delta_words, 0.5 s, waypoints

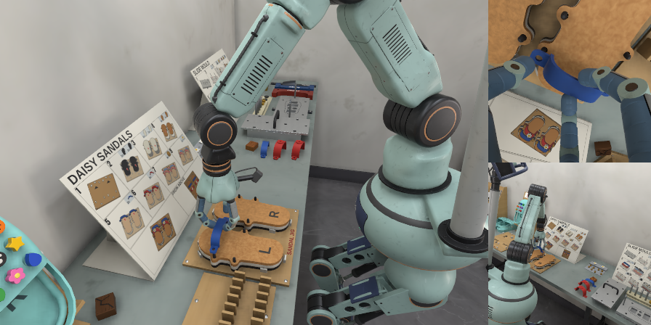R -62 502 522, -1 100 -1, -24 -1 -97, 40, tips 0 -47 146, 16 9 147, -17 9 147. Base. Camera 587, -1 54 84, 100 1 0

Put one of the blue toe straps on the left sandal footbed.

R right 2 down 17 near 1 tipnear 1 cw 1 close 15t500499500i493499498m506500498 B500500500
